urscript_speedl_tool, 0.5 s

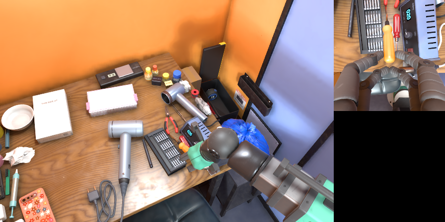R 97 808 417, -16 94 31, 89 0 46, 19, tips 18 -17 146, 18 18 147, -18 6 146, -18 -7 146. Camera 1236, 1 80 60, 100 -1 0

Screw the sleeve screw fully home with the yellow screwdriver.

speedl(in_tool([0.055, 0.000, -0.044, 0.00, 0.53, 0.00]), a=5)
rq_move(247)
set_thumb([0.000, 0.000, 0.000])
set_index([0.000, 0.000, 0.000])
set_middle([0.000, 0.000, 0.000])
set_ring([0.000, 0.000, 0.000])
